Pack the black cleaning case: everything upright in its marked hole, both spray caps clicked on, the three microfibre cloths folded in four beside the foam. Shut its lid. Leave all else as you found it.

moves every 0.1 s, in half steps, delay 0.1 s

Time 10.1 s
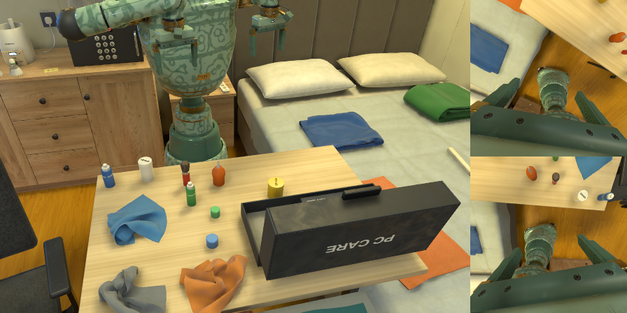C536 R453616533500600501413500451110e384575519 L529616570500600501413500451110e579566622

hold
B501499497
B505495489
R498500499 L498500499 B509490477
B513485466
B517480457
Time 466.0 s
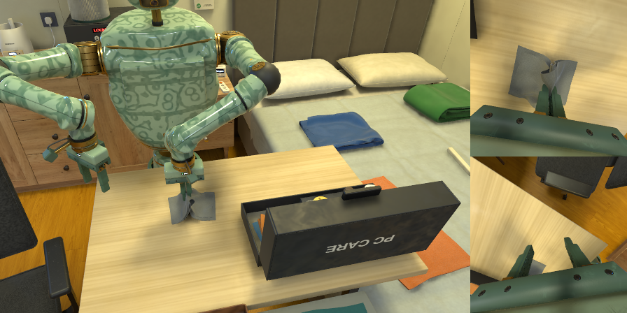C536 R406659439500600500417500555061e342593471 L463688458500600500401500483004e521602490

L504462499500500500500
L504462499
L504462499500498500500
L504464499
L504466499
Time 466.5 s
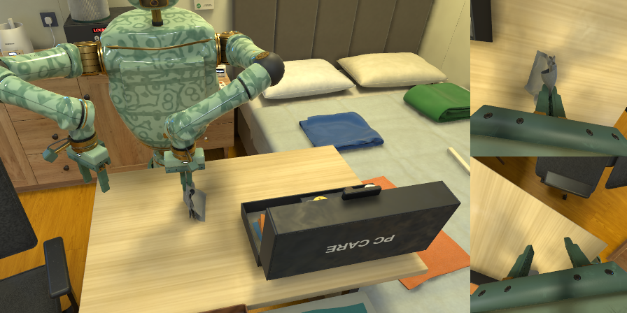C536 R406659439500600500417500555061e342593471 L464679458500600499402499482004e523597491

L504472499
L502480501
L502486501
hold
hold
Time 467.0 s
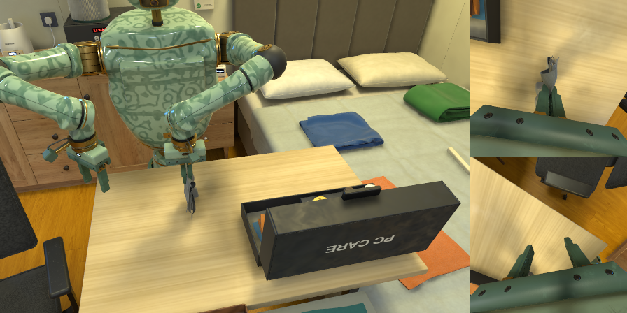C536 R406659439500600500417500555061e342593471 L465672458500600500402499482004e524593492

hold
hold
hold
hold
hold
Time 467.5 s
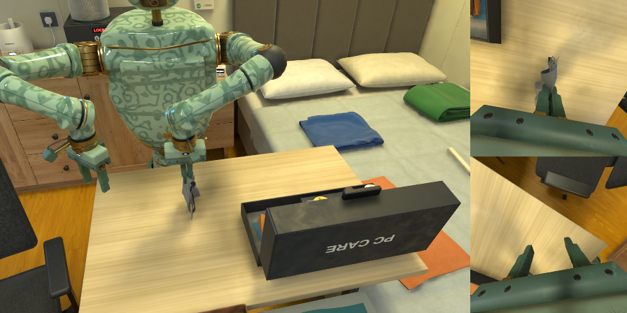C536 R406659439500600500417500555061e342593471 L465672458500600500402499482004e524593492

hold
hold
hold
hold
hold
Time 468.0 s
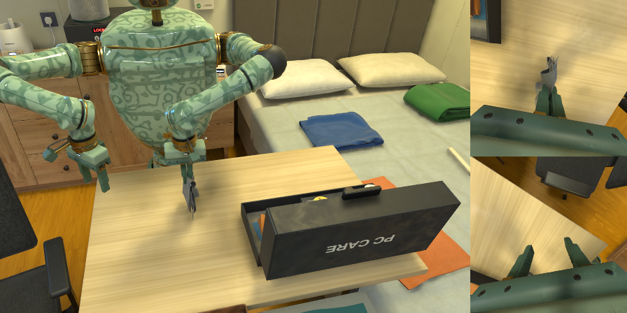C536 R406659439500600500417500555061e342593471 L465672458500600500402499482004e524593492

hold
hold
hold
hold
hold
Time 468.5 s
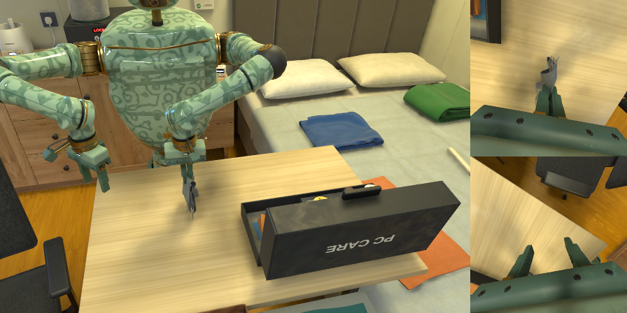C536 R406659439500600500417500555061e342593471 L465672458500600500402499482004e524593492

B500503500
B500514500
B500529500
B500542500
B500547501
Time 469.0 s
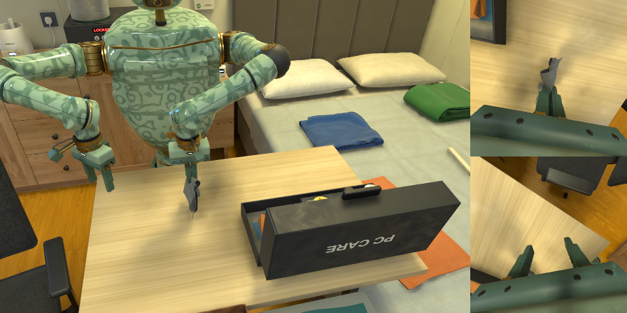C536 R413660440500600500417500555061e353593474 L473672459500600500402500482004e535593494

B500544501
L496498501 B500535500
B500521500
hold
hold
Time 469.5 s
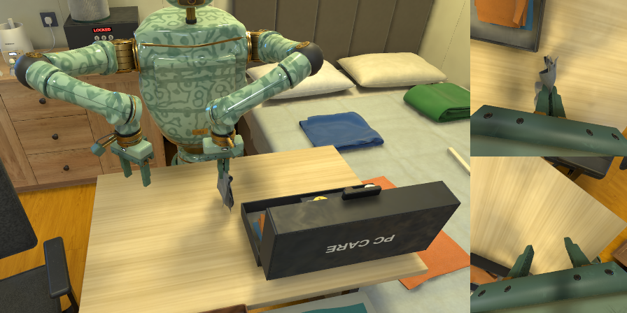C536 R433659444500600500417500555061e369593477 L492672463499600499402499482004e550593498

hold
hold
hold
hold
hold
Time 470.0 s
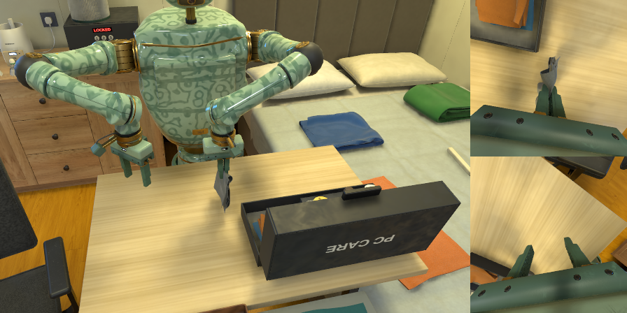C536 R432659444500600500416500555061e368593477 L491672463499600499402499482004e550593498

hold
hold
hold
hold
hold
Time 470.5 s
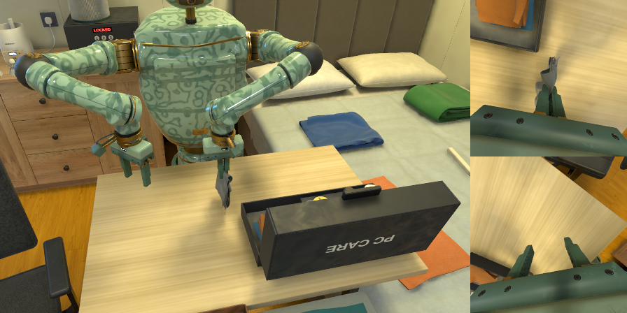C536 R432659444500600500416500555061e368593477 L491672463500600500402499482004e550593498

hold
hold
hold
hold
hold
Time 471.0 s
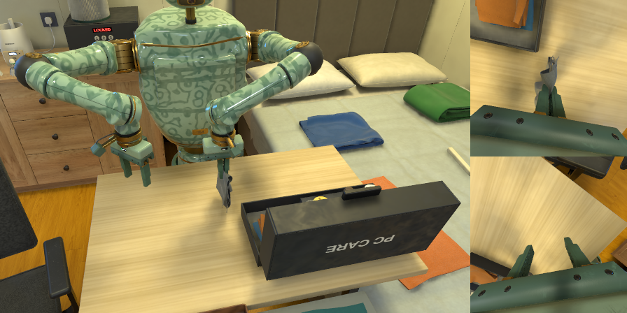C536 R432659444500600500416500555061e368593477 L491672463500600500402499482004e550593498

hold
hold
hold
hold
hold
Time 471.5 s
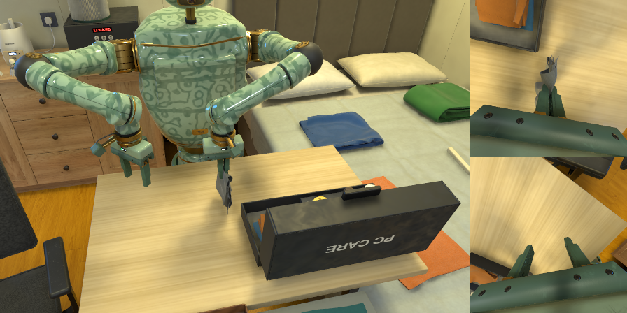C536 R432659444500600500416500555061e368593477 L491672463500600500402499482004e550593498

hold
hold
hold
hold
hold
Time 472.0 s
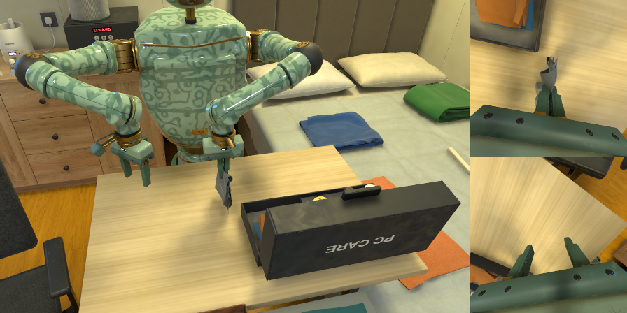C536 R432659444500600500416500555061e368593477 L491672463500600500402499482004e550593498

hold
hold
hold
hold
L501498496
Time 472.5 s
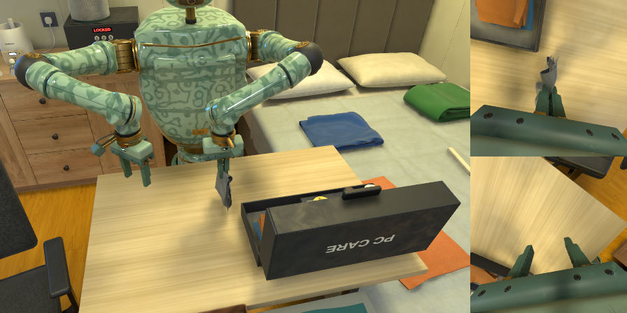C536 R432659444500600500416500555061e368593477 L491672463500600500402499482004e550593498

L501496490
L501494482
L502492471
L505492464500498500500
L506490460
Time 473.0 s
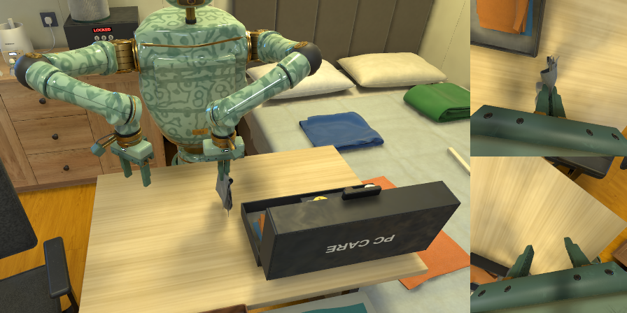C536 R432659444500600500416500555061e368593477 L492671458499600500402499482004e548593497

L506490458
L505490457
L505490457
L507490456498498499500
L506492458
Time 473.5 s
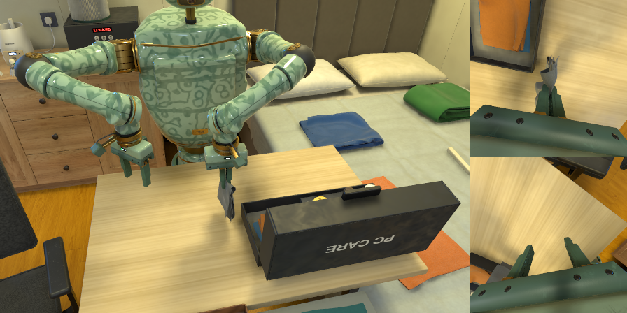C536 R432659444500600500416500555061e368593477 L493669447499600500402499481004e544594495

L506496458
L509498457
L511500457
L511500457
L511500457
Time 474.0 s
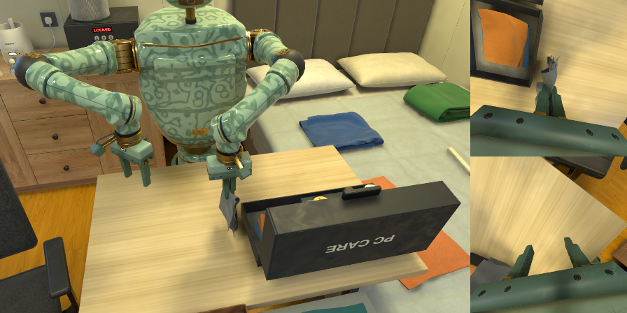C536 R432659444500600500416500555061e368593477 L496668435499600500402499480004e536597493

L512502462
L516502467
L526506477501500498500
L534508485
L537508495
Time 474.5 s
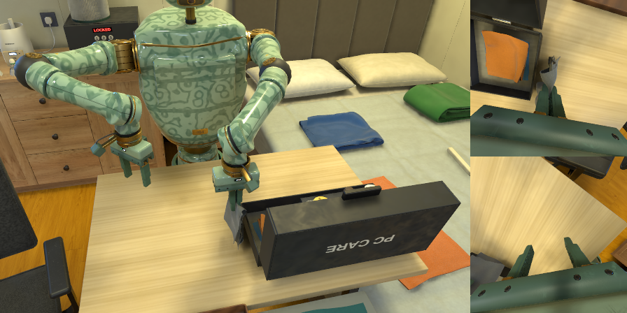C536 R432659444500600500416500555061e368593477 L500669425500600500402500480004e528602492

L542510500
L543510503
L543510505501500498500
L544512507501500496500
L546512508500500494500
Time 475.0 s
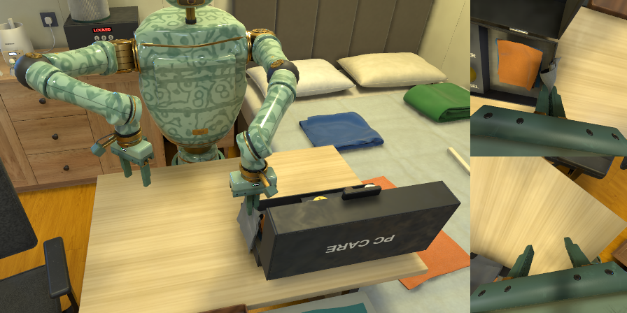C536 R432659444500600500416500555061e368593477 L512672425501600500402501480004e534603492

L543512509500500494500
L543512509502498494500
L543516509502498494500
L541518508502500494500
L541518508500500494500
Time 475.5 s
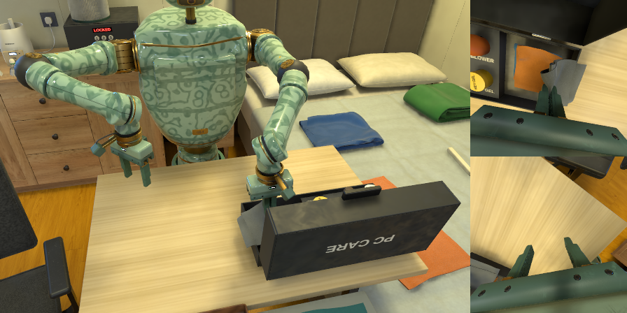C536 R432659444500600500416500555061e368593477 L524676427506600501402506479004e542604494

L539520510500500494500
L537522509502500494500
L536526507502500494500
L534530506502500494500
L531530507499500496500
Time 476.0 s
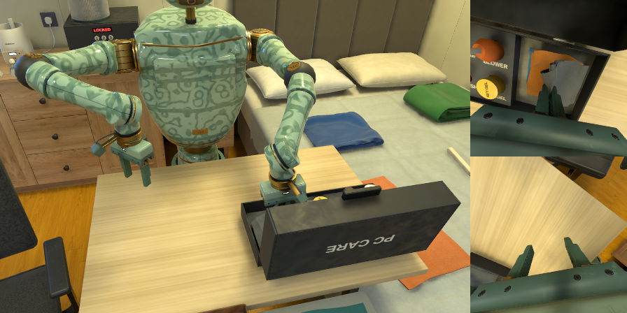C536 R432659444500600500416500555061e368593477 L534682429511599502403511480004e546606495

L525528506499500496500
L520526504
L513518504
L508510502
hold
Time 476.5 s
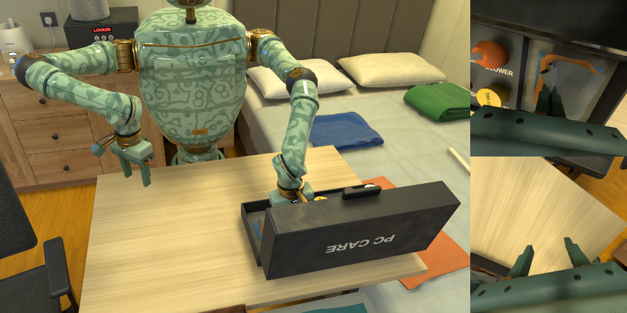C536 R432659444500600500416500555061e368593477 L541690431514599503403514480004e549610496

L499500502
hold
hold
L502498501500500500512
hold
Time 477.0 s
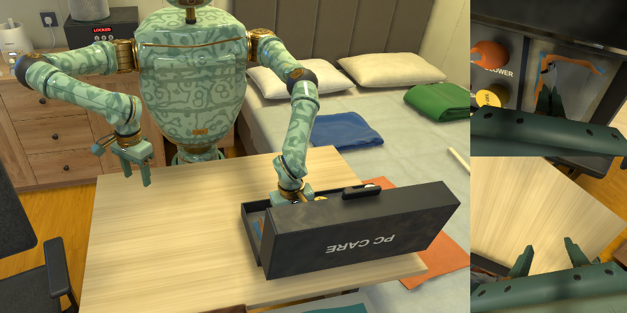C536 R432659444500600500416500555061e368593477 L541691431514599503403514480009e549611496

L499500502
hold
hold
hold
L502496501500500500512
L508492502498498499500
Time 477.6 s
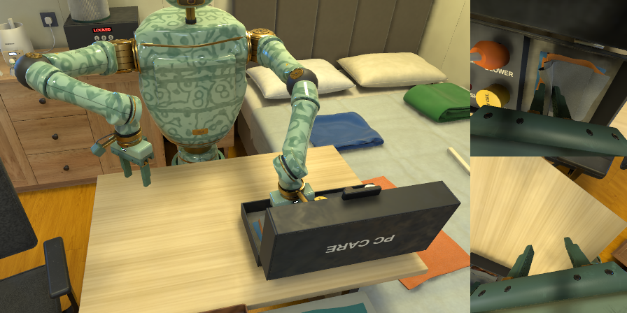C536 R432659444500600500416500555061e368593477 L541691431514599503403514480028e549611496

L513490504496496501504
L519492506494496500500
L522494504494496498500
L522496504496496499500
L522500504496496501500
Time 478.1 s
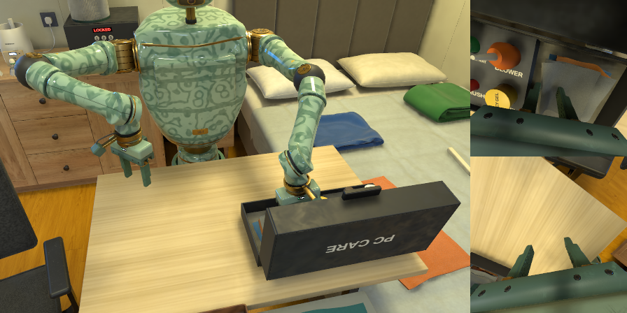C536 R432659444500600500416500555061e368593477 L546689432515599499404514476032e554609498

L522500504494498500500
L519498506
L513490504496500501500
L507482504493500502500
L501474504493500502500
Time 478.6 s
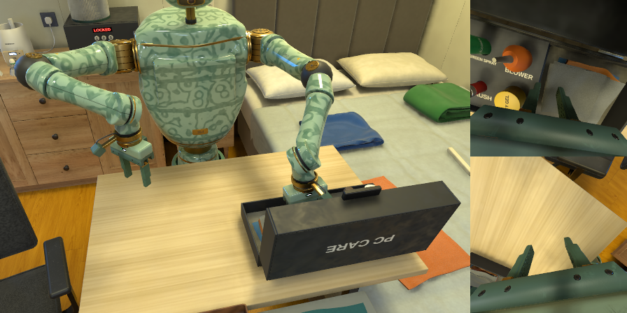C536 R432659444500600500416500555061e368593477 L550688433514599495404512474032e560607500

L494472505493500502503
L490466505493500504500
L487464509493500504506
L486458510489502503500
L484456512486504504506
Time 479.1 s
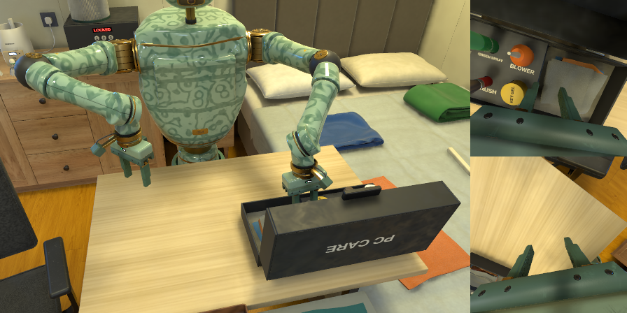C536 R432659444500600500416500555061e368593477 L548679434511598487404508474039e566601504

L481452515484504504500
L479450514484504504500
L486468510491502502500
hold
hold
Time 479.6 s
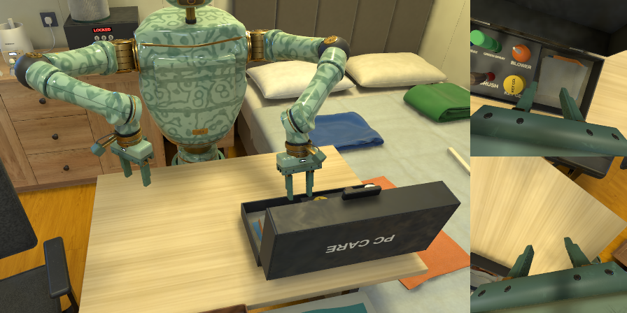C536 R432659444500600500416500555061e368593477 L544669437509596475403503476045e573593511

hold
L502492501498500501503
L507482498494500500511
L514468496490500499500
L519454491486502498510
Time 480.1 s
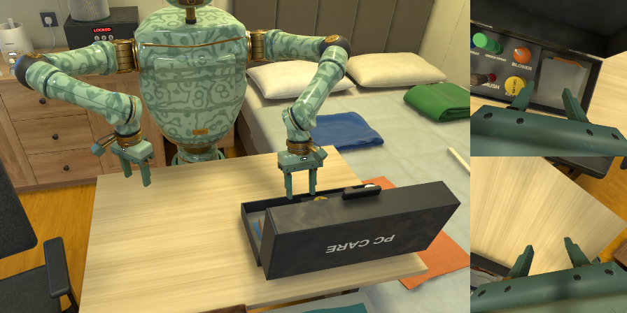C536 R432659444500600500416500555061e368593477 L545667436509596472403502476056e574593512

L522442490484502497500
L526436489482502499511
L527434487480502498500
L527434485480502498510
L527436481480502498500
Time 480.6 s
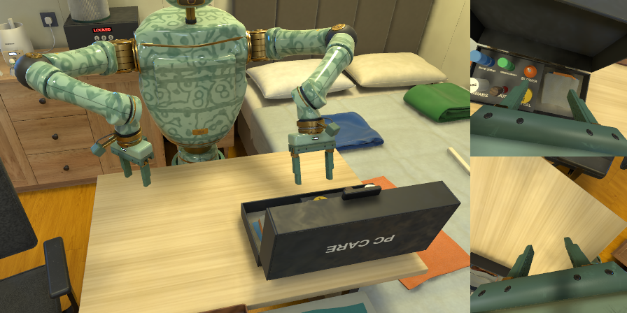C536 R432659444500600500416500555061e368593477 L553649433510589455403500478087e580586521

L527442473482502497507
L530450463484502497500
L530456457486500498506
L530458450487500496500
L528460448487500496507
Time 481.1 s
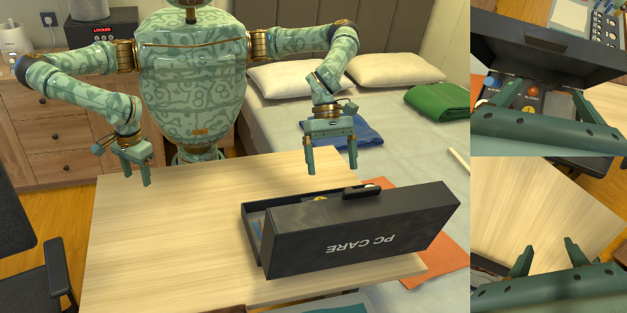C536 R432659444500600500416500555061e368593477 L560636423511581443402499479100e581585522

L529466446489500497500
L526472447489500497503
L522484454490502497500
L517494463494502498500
L510500474496500499500
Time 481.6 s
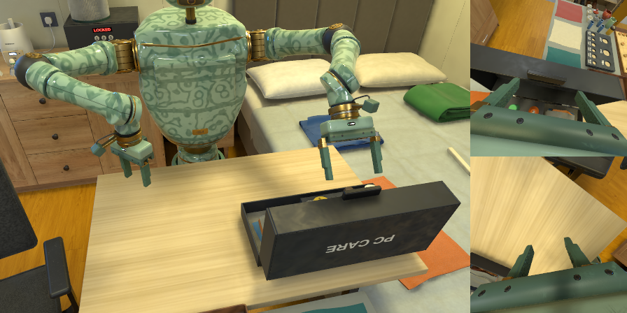C536 R432659444500600500416500555061e368593477 L568630410513576436402500480110e576586516

L505502485
L502502494498500499500
hold
hold
L500500500
L502502499
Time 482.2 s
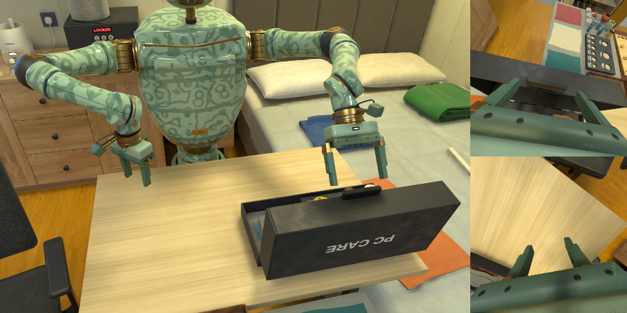C536 R432659444500600500416500555061e368593477 L569630406513575435402500480110e574588514

L504506495
L505510491
L506516487
L506516487
L503514489
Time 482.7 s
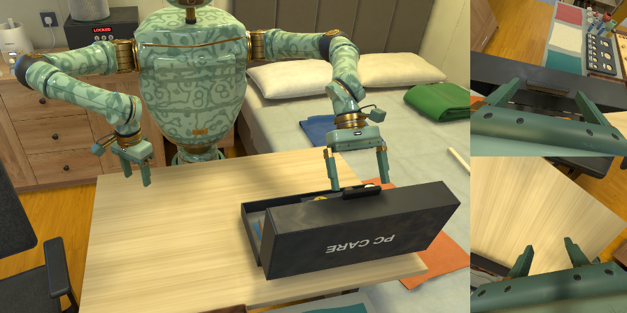C536 R432659444500600500416500555061e368593477 L570633404513575435402500480110e573590512

L501512490
L502508492
L501504496
hold
L500498500
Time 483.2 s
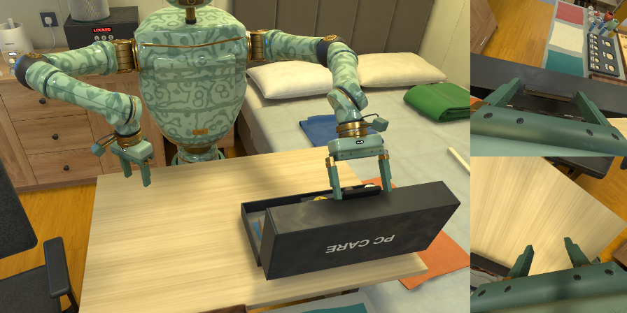C536 R432659444500600500416500555061e368593477 L571636401513575435402500480110e571592510

hold
hold
L499500502500500500496
hold
L499498502500500500496
hold
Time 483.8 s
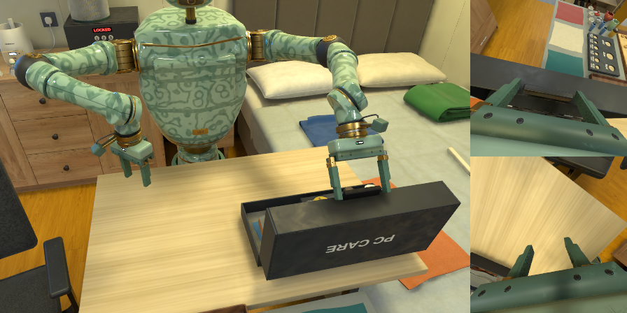C536 R432659444500600500416500555061e368593477 L571636401513575435402500480103e571592509

L500498500498500499496
hold
L501498502500500500496
L499498502
L499498502500500500496
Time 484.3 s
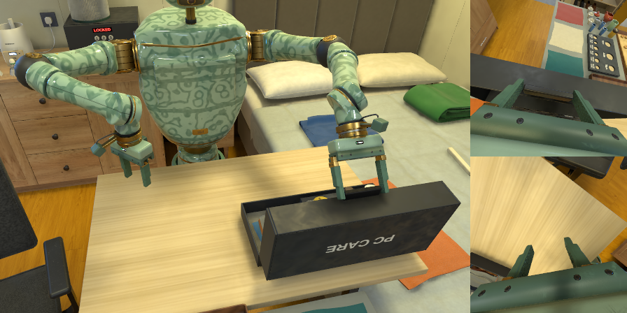C536 R432659444500600500416500555061e368593477 L571636401514574434402500480095e571592510

hold
L500498500500500500496
hold
L499498502500500500496
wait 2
L499498504
L499498510
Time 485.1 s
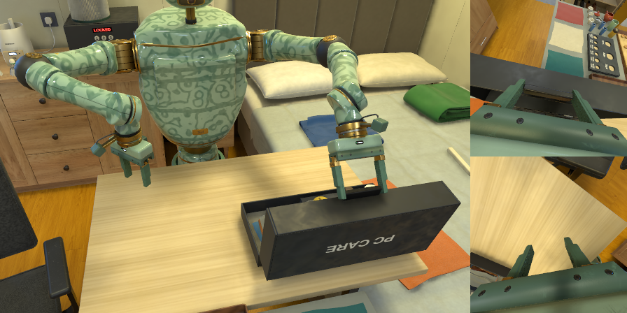C536 R432659444500600500416500555061e368593477 L571636401514574435402500480090e571592510

L497496516
L496496522
L495494530
L493494536
L492496539
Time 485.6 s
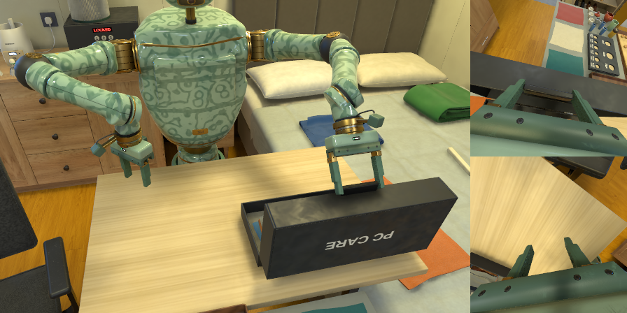C536 R432659444500600500416500555061e368593477 L570635406514574434402500479090e574590513

L491498543
L492500548
L492502548
L492504548
L492506548
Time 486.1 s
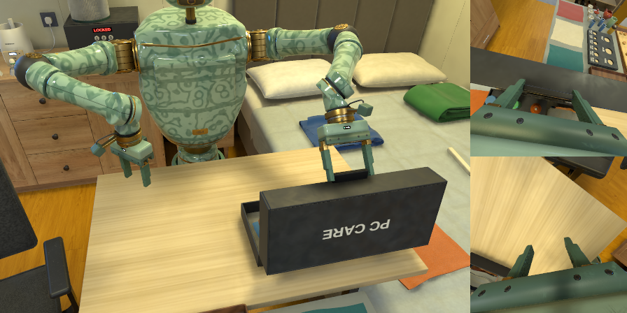C536 R432659444500600500416500555061e368593477 L567635417514574434402500479090e582588522

L492508548
L492510546
L492512546504502501500
L492516546
L493518544e517500528
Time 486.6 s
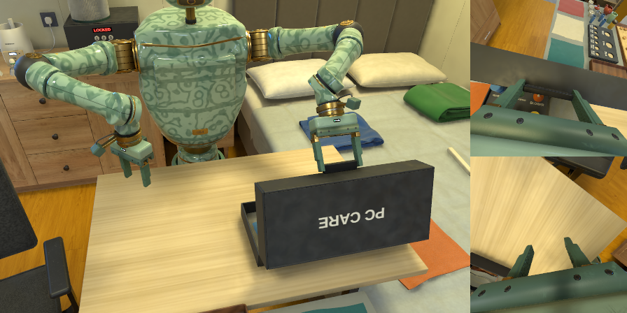C536 R432659444500600500416500555061e368593477 L565638429514574435402500480090e588587531

L493520544e513498525
L494520542e514506523
L495522538
L494522534
L495520530
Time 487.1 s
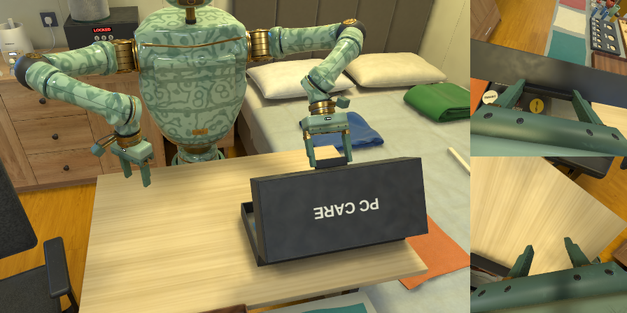C536 R432659444500600500416500555061e368593477 L562643440514575435402500480090e592589537

L497516524
L499512516
L500506508
L501502504
hold
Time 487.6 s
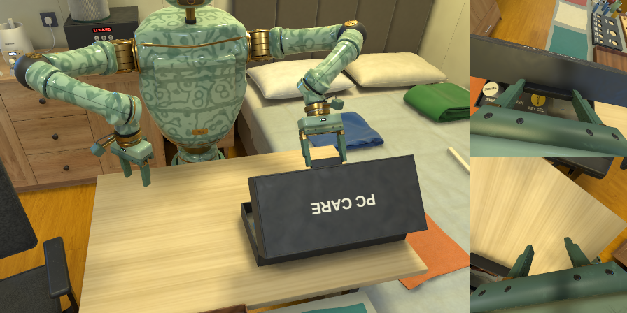C536 R432659444500600500416500555061e368593477 L561647446514575435402500480090e593591540

hold
L500504506502500501500
L498510512
L499516518
L497522522502500501500
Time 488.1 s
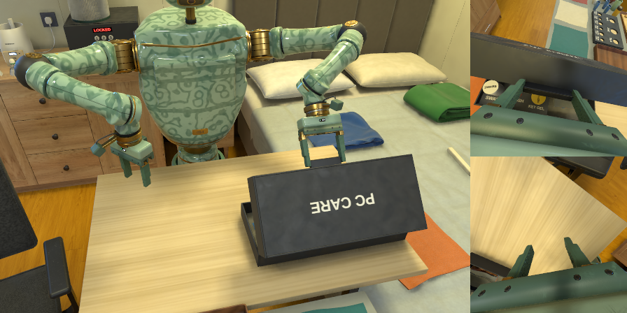C536 R432659444500600500416500555061e368593477 L561649447514575436402500480090e594591541

L496526526504500501500
L496532528
L496536528504500501500
L498538529506500502500
L498540527506500502500
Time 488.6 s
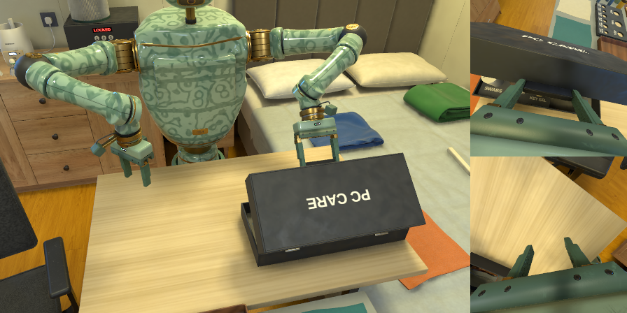C536 R432659444500600500416500555061e368593477 L560656454513577437402500480090e595594543

L497542524506500502500
L497544522
L498542520504500501500
L499544518506500502500
L500542515
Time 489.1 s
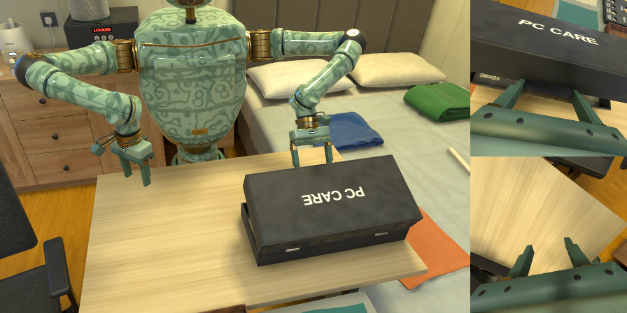C536 R432659444500600500416500555061e368593477 L558667461513579440402500480090e596599544

L500540513504500501500
L501538511506500502500
L500534506
L501530504504500501500
L501526502e501518498
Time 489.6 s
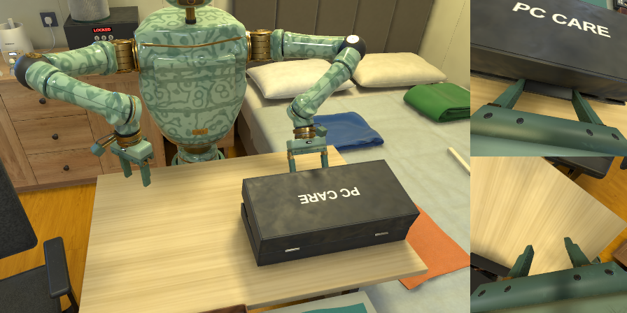C536 R432659444500600500416500555061e368593477 L557678464512581443402500480090e596603543

L501522502
L502516501502500501500
L502512501
hold
L502502499
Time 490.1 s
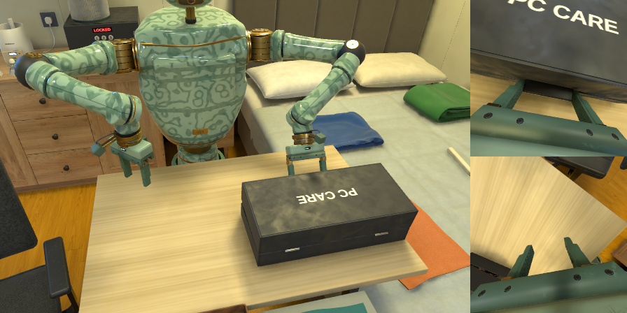C536 R432659444500600500416500555061e368593477 L557684465512582444402500480090e596606542

L502500499
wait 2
L502504499
L502506499
L502508499
L502508499
